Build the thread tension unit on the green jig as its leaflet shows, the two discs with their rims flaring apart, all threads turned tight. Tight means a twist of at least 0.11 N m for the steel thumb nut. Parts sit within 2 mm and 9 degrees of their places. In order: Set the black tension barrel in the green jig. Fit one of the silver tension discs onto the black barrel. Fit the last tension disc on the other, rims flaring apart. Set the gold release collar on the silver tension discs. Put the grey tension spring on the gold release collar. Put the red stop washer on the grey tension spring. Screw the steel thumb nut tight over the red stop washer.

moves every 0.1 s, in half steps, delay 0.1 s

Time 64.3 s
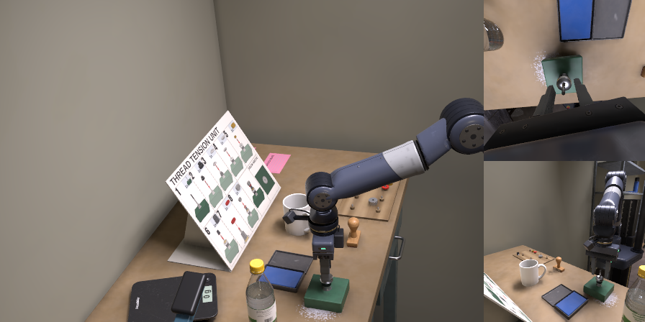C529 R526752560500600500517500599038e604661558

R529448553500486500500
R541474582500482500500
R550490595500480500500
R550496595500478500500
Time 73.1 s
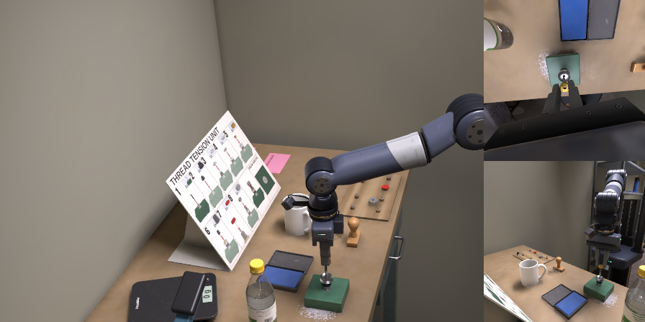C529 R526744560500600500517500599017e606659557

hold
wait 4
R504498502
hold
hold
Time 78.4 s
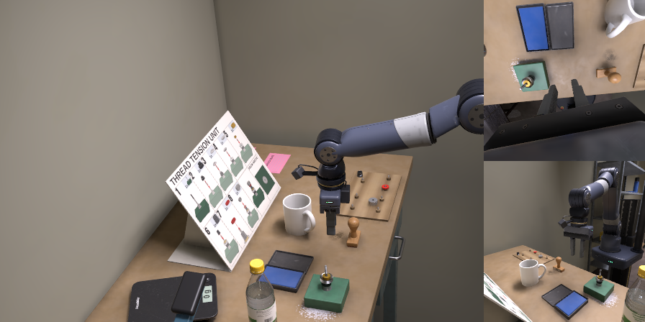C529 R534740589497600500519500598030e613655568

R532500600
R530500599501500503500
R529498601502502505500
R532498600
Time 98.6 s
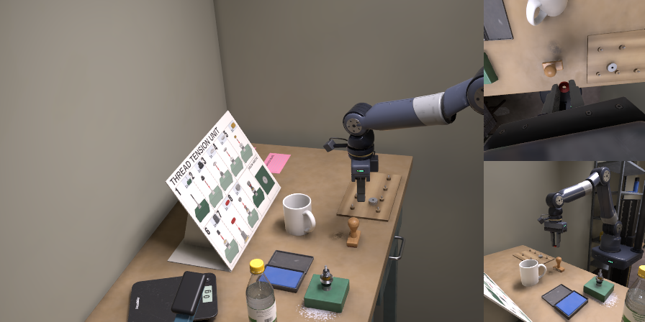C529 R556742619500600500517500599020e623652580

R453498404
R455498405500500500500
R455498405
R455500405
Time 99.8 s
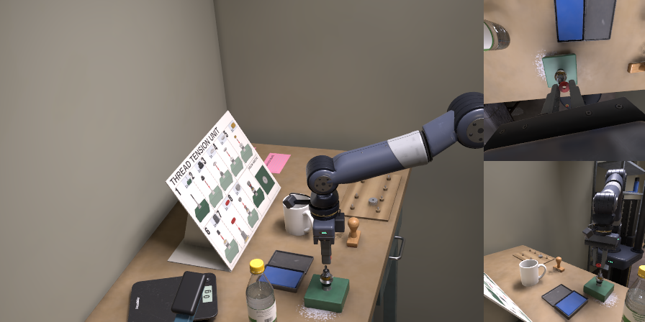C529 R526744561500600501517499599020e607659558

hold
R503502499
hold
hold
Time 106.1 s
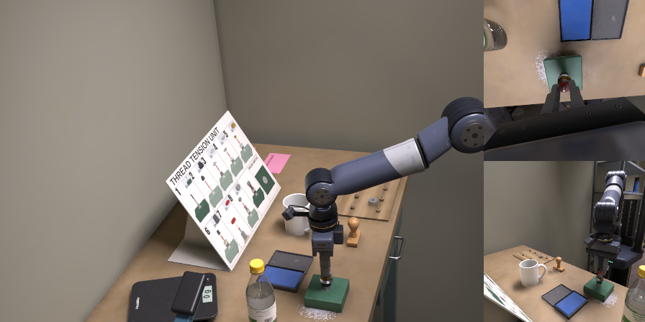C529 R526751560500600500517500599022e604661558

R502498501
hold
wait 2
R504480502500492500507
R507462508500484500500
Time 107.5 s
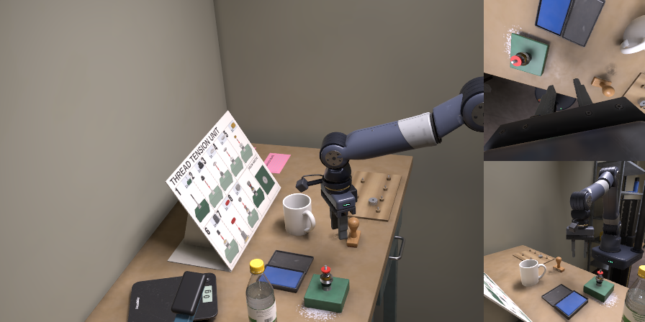C529 R539742587500600499472501596037e615654568

R545498595502466501500
R545498593502466501500
R545500593500464500500
R545500595500464500500
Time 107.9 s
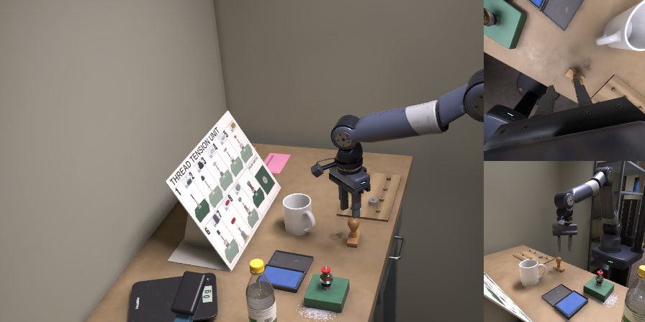C529 R549742608500600500448500585037e619653575

R545500595500464500500
R545498595502464501500
R545498595502466501500
R545500593502466501500
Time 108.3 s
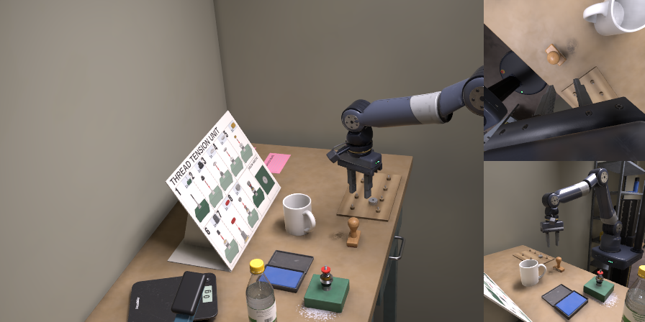C529 R559742629500600499426500567037e622654584

R545510593501464498500
R542524585501464498500
R533554567500466500500
R523576543502468501500
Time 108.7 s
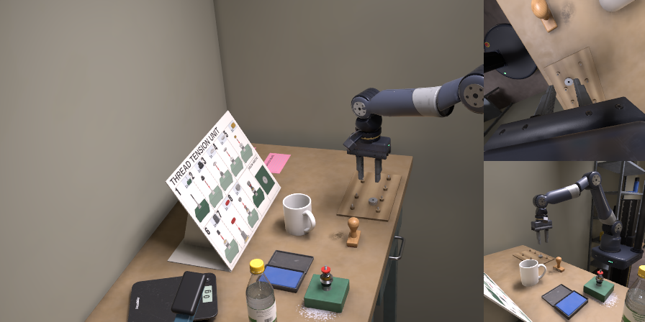C529 R568745649501600499411501545037e623658594

R511576522502472501500
R506562505502478501500
R503542499
R502526496500496500500
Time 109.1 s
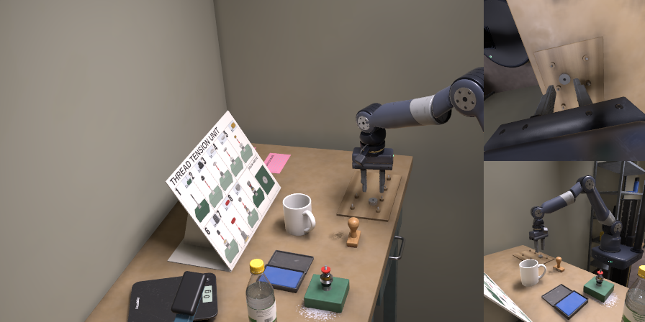C529 R571760656500600500403500526037e621663600

R501510498
R501502498
hold
hold
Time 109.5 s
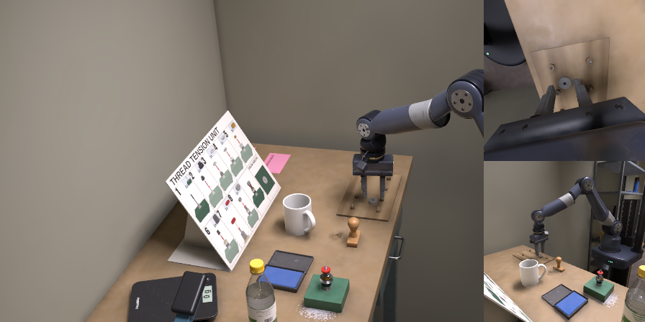C529 R571764655501600500403501524037e620664601

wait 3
R501498498
hold
hold
R501500498
hold
hold
R502506501
R502514501
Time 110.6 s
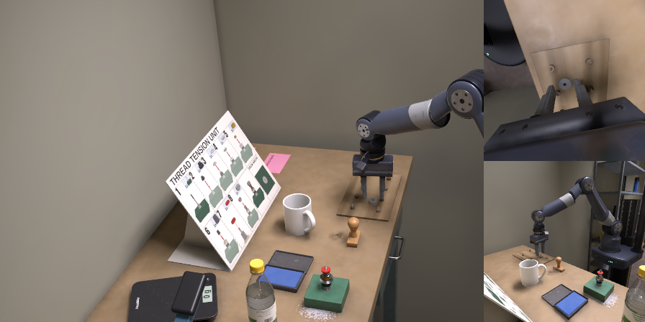C529 R571764655500600500403501524037e620664601

R502516501
R503516499
R501512498
R501508498
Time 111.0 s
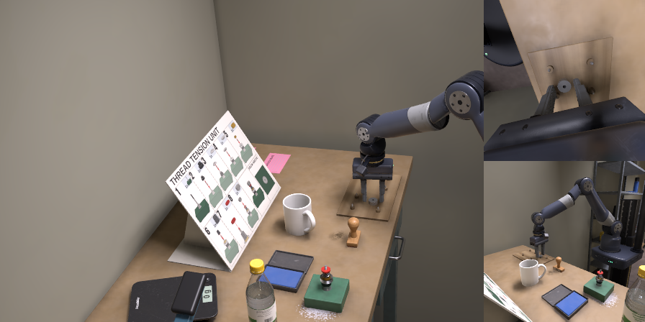C529 R571768655500600500403501524037e619666602

hold
hold
R503498499500500500481
hold
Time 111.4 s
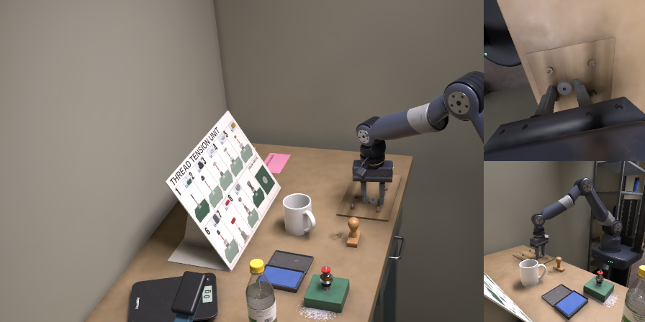C529 R571769655500600500403501524037e618666602

hold
hold
hold
hold
R500500500502500501491
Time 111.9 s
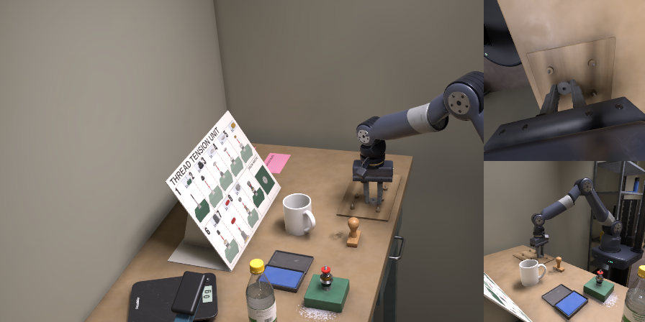C529 R571769655501600500403501524024e618666602

hold
hold
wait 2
R501480498
R501456498
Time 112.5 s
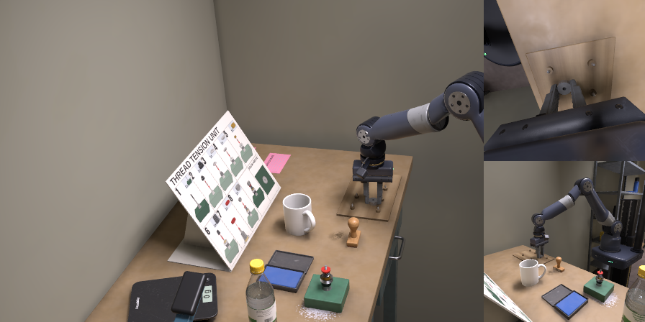C529 R571769655500600500403500524024e618666602

R503432499499492502500
R501416498498480499500
R494406486500470500500
R484408465500462500500
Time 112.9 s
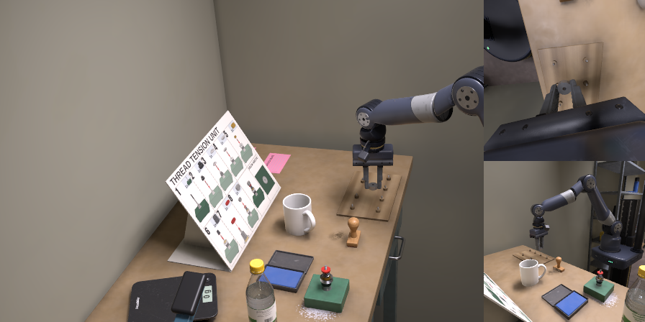C529 R571753655500600500401500514024e622661599

R474432437500458500500
R463462418500458500500
R460482407498460499500
R459494405497460501500
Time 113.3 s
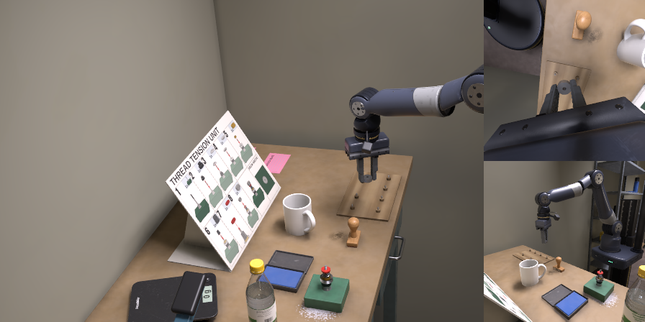C529 R564741640500600501402500483024e624655589

R457500404499458502500
R457498404500460500500
R457498404500460500500
R457500404499460502500
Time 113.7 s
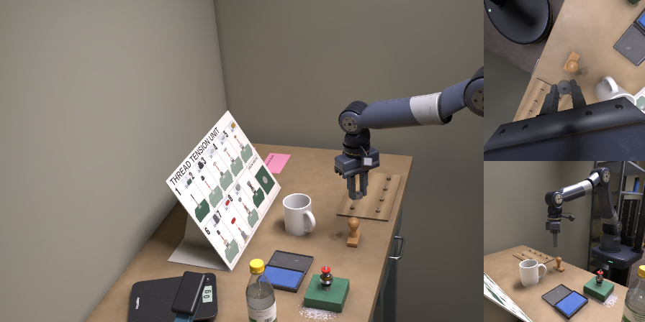C529 R554740619501600501412501453024e622653580

R457500404497458501500
R459498405497458501500
R459498405500460500500
R457498404500460500500
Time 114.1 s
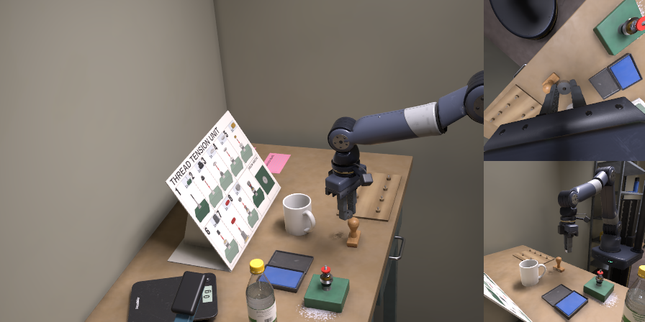C529 R544740598500600500431500428024e618653572

R457500404499458502500
R457498404499458502500
R459498405497460501500
R459502409498462499500
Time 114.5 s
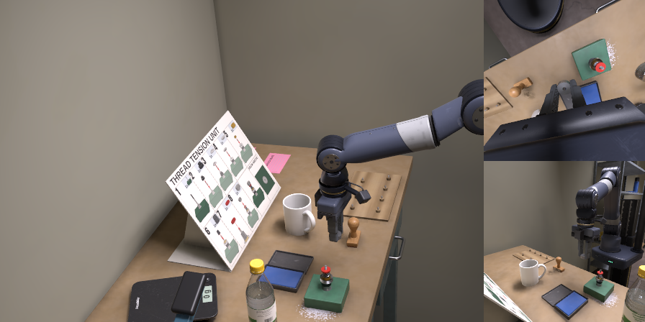C529 R534740577500600501457501410024e613655564

R466506422500468500500
R476510442499476502500
R486512466499486502500
R493512483
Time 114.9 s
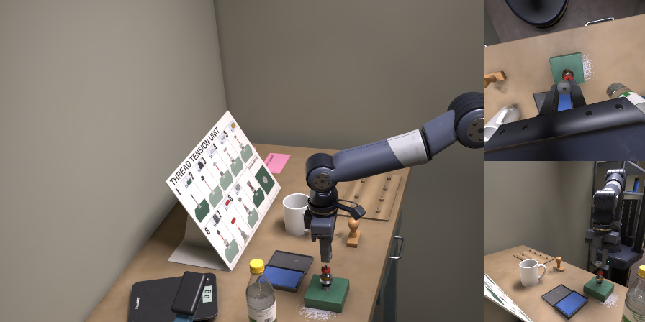C529 R526742561500600500478500402024e607659558

R498506495
R503502499
hold
hold
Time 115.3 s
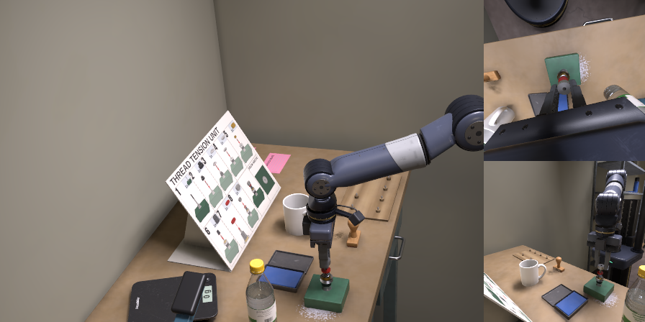C529 R526744560500600500479500402024e605660557

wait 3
R503498504
hold
hold
R504498502
hold
hold
R504500500
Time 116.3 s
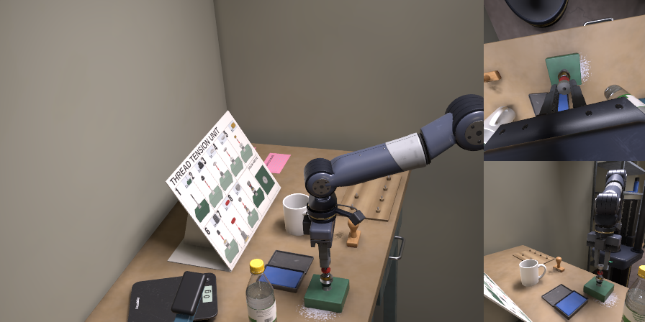C529 R526744560500600500479500402024e605660557

R504504500
R502506501
R502506501
R504506502
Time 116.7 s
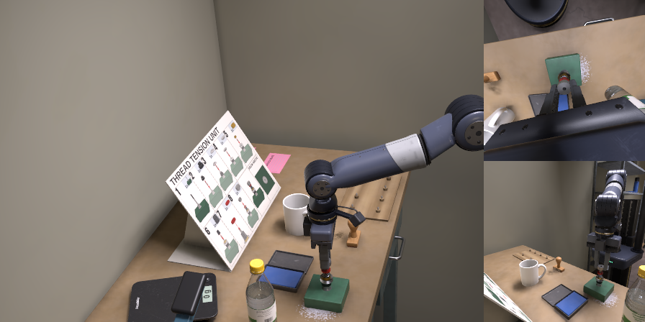C529 R526745560500600500479500402024e605660557

R504506502
R502506501
R502504501
R503502499
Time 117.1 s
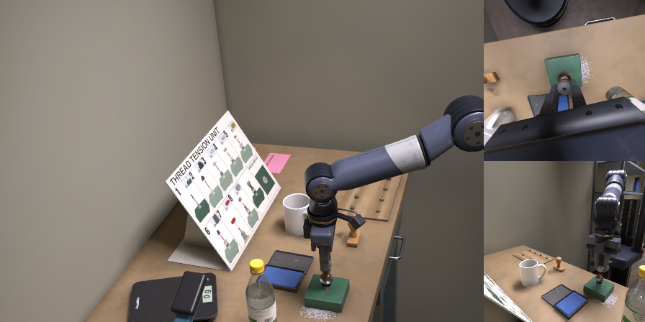C529 R526747560500600500479500402024e605660557

R504502502
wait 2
R504500502500530500500
R504500502500560500500
R502500501500586500500
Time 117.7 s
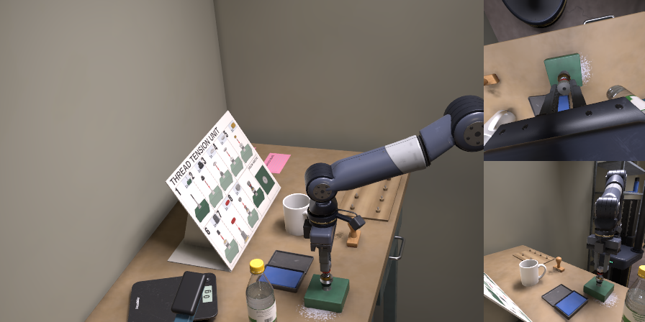C529 R526747560500600500470500405024e605660557

R502500501500600500500
R502500501500608500500
R502500501500610500500
R502500501500608500500
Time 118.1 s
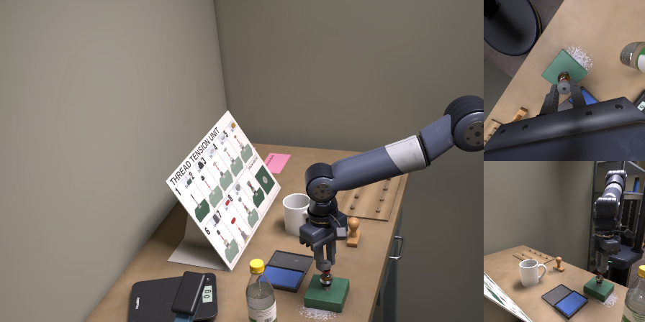C529 R526747560500600500414500448024e605660557

R502500501500610500500
R502500501501610498500
R502500501501610498500
R502500501500608500500
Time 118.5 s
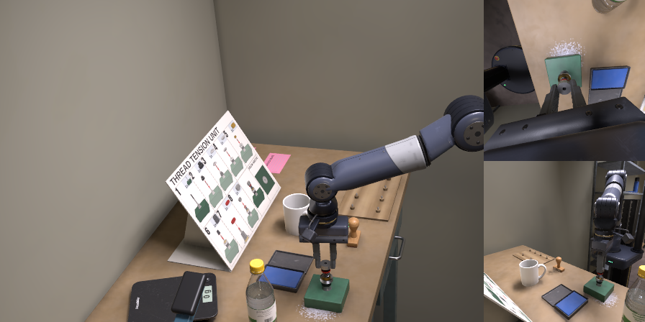C529 R526747560500600500404500528024e605660557

R502500501500608500500
R501500503500610500500
R501500503500610500500
R501500503500608500500
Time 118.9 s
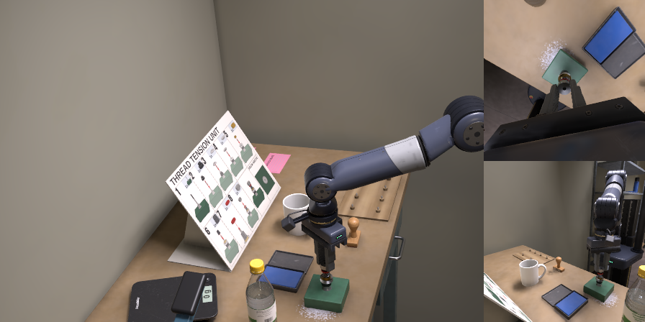C529 R526747560500600500456500590024e605660557

R501500503500610500500
R501500503500610500500
R501500503503610499500
R503500504503608499500
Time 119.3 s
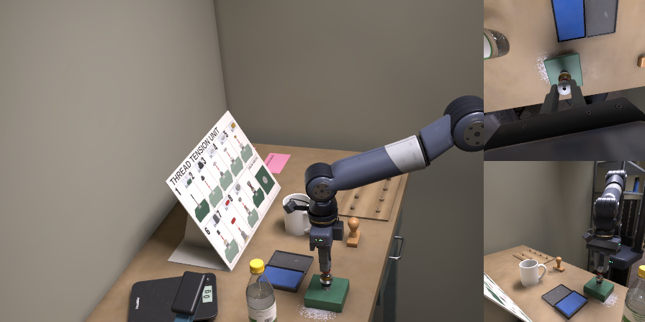C529 R526747560500600499536501593024e605660558

R504500502500610500500
R504500502500608500500
R504500502500608500504
R504500502500610500500
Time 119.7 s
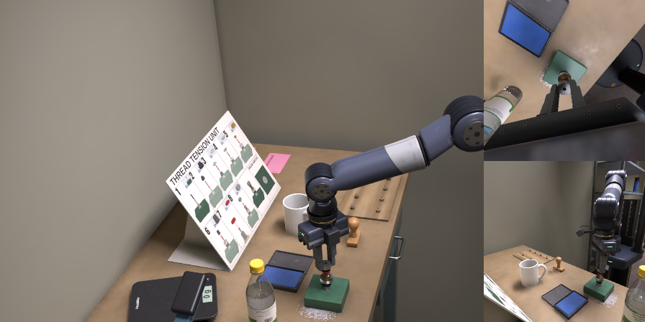C529 R526747560500600500593500537023e605660558

R504500502501610498500
R504500502501608498500
R502500501501608498500
R502500501500610500500
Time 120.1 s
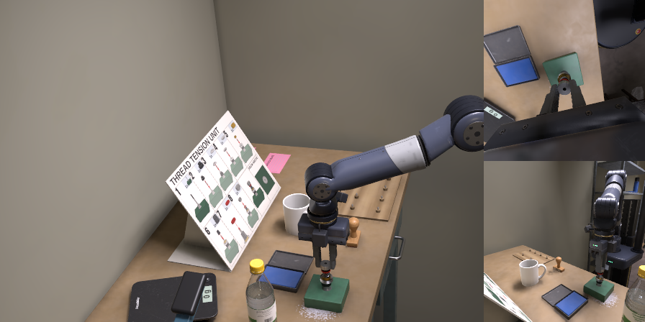C529 R526747560500600500590500456023e605660558

R502500501502606501500
R502500501500592500500
R502500501500564500510
R502500501500512500508
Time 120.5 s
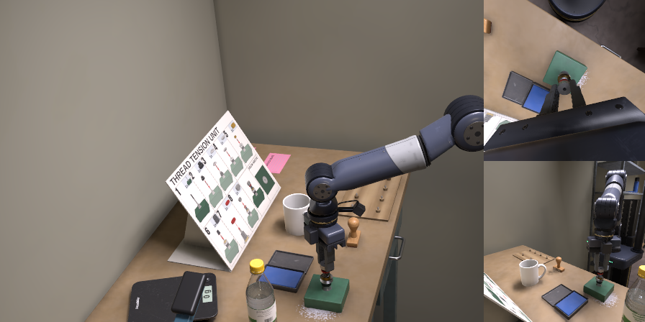C529 R526747560500600500534500406023e605660558

R502498501500456500500
R502498501500420500500
R502498501500404500500
R502498501499398502500
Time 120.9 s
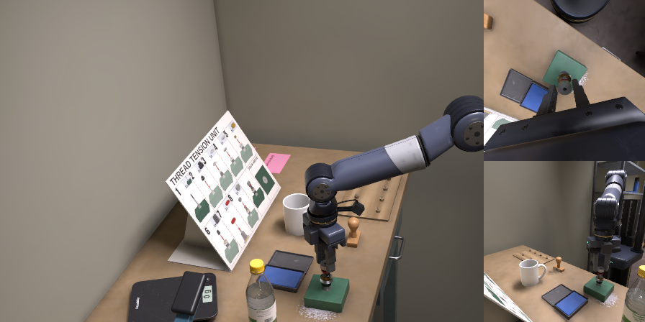C529 R526747560500600500553500415031e605660557

R502498501499398502500
R502498501499398502500
R502498501500396500500
R502498501500396500500
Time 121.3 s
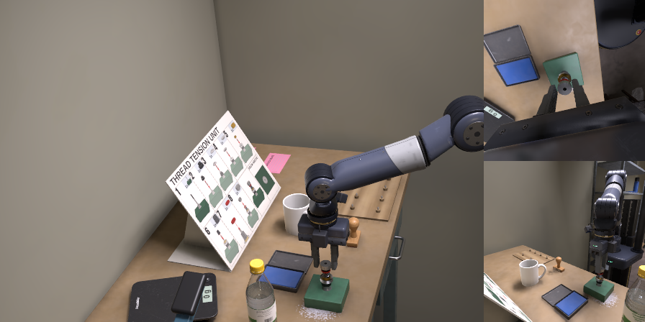C529 R526748560500600500597500476031e605660557

R503498499498400499500
R504498500498398499500
R504498502499396502500
R502498501499398502500
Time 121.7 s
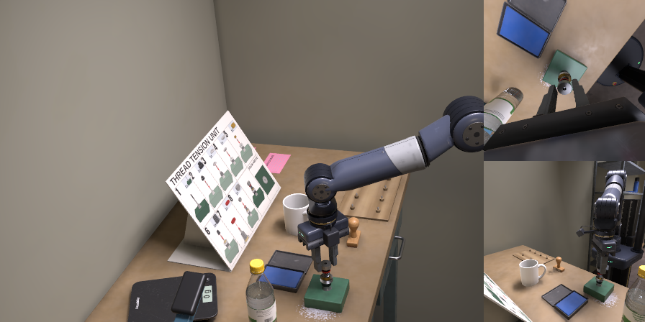C529 R526747560501600500586500551031e604660557

R502498501500398500500
R502498501500398500500
R504498502499398502500
R504498502497398501500
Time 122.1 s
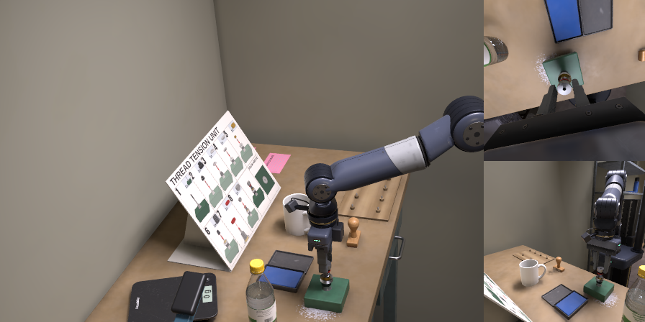C529 R526747560500600500525500597031e605660557

R502498501500398500500
R502500501500396500500
R502498501500398500500
R504498502499398502500
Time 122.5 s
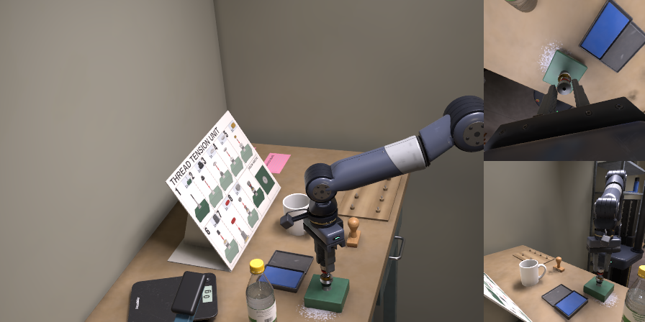C529 R526747560500600500450500586031e605660557

R504498500499398502500
R502498501500398500500
R502498501500400500500
R502500501499398502500
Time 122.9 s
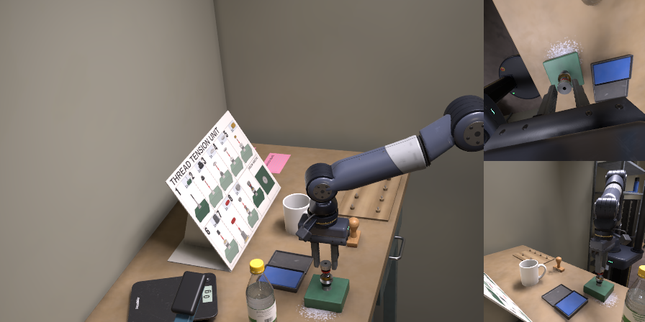C529 R526747560500600500403500525031e605660557

R504498502499396502500
R504498502500398500500
R502498501500402500500
R502498501499414502500
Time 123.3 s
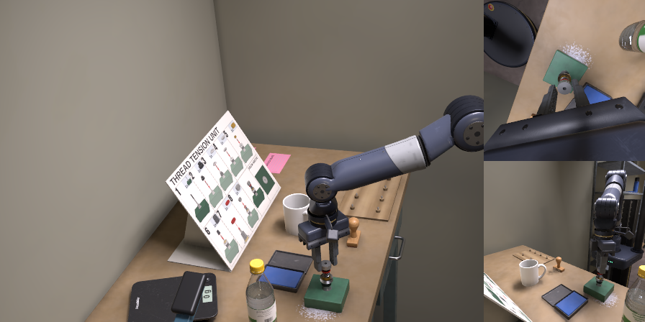C529 R526747560500600500413500450031e605660557

R502498501499432502500
R502498501500462500500
hold
hold
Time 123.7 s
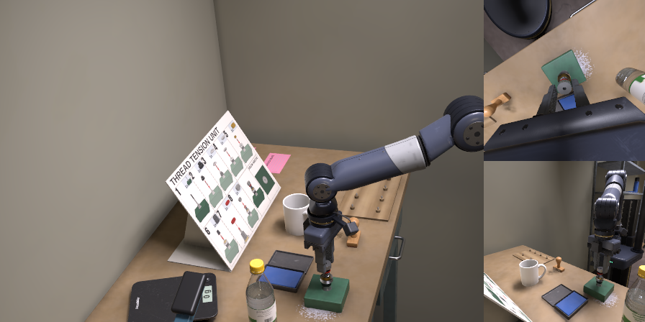C529 R526747560500600500448500414031e605660557

hold
R504498500500528500488
R504498500500560500500
R502498501500582500500
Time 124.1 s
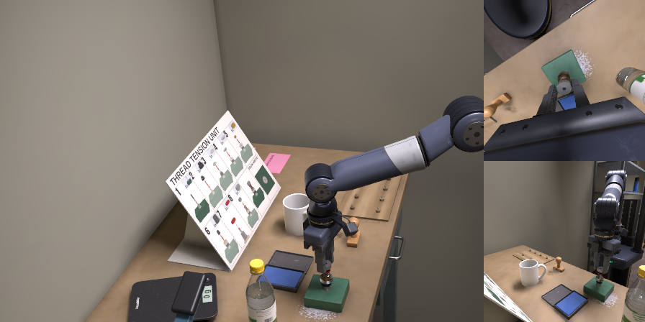C529 R526747560500600500442500419031e605660557

R502498501500596500500
R502498501500602500500
R504498502500602500493
R504498502501602498504
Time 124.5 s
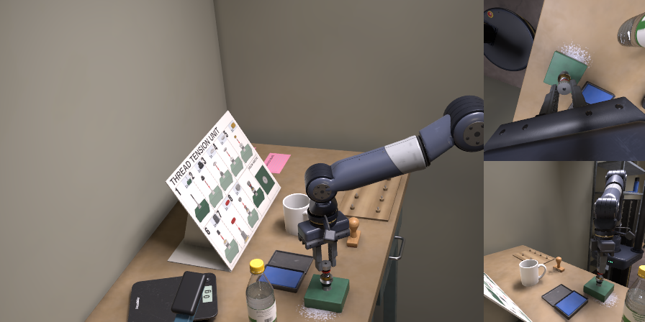C529 R526747560500600500403500475025e605660557

R504498502501602498500
R504498502501602498500
R504498502500602500500
R504498502500604500500
